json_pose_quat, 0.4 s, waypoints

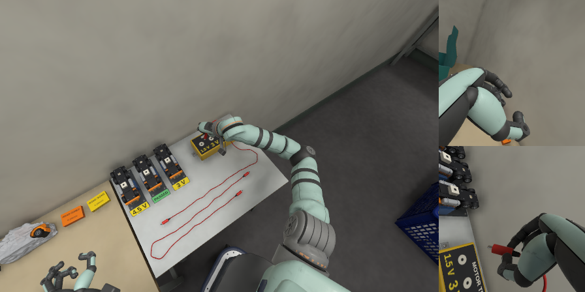R 509 -437 1011, 19 -23 -95, 98 12 16, 3, tips 14 26 91, 15 45 93, 6 38 52. L 492 86 1242, 79 -54 -29, -58 -81 -7, 16, tips 14 -19 90, 14 -59 91, 5 -37 63. Base. Camera 229 -72 1744, 24 -41 -88, -85 -52 1
{"right": {"position": [0.509, -0.437, 1.011], "rotation": [0.149, 0.662, 0.734, -0.024], "gripper": 0.003, "thumb": [0.014, 0.026, 0.091], "index": [0.015, 0.045, 0.093], "middle": [0.006, 0.038, 0.052]}, "left": {"position": [0.492, 0.086, 1.242], "rotation": [0.155, 0.760, -0.263, 0.574], "gripper": 0.016, "thumb": [0.014, -0.019, 0.090], "index": [0.014, -0.059, 0.091], "middle": [0.005, -0.037, 0.063]}, "base": [0.000, 0.000, 0.000]}

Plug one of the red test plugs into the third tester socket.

{"right": {"position": [0.512, -0.515, 0.977], "rotation": [0.244, 0.596, 0.755, -0.121], "gripper": 0.000, "thumb": [0.019, 0.052, 0.073], "index": [0.022, 0.020, 0.069]}, "left": {"rotation": [0.154, 0.760, -0.262, 0.575], "thumb": [0.014, -0.020, 0.090], "index": [0.014, -0.060, 0.092]}, "base": [0.001, 0.001, 0.000]}
